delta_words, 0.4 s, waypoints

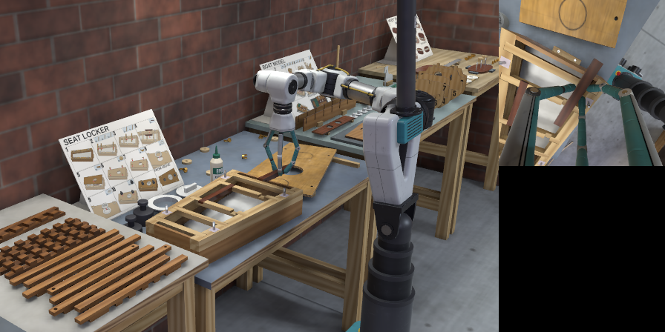R 112 819 1989, 0 100 1, 79 0 -62, 22, tips 0 -21 200, 14 9 199, -13 8 199. Base. Camera 971, 0 37 93, 100 -1 0

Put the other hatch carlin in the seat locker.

R left 80 near 100 ccw 2 close 15t500507498i500497500m502496499 B500500500
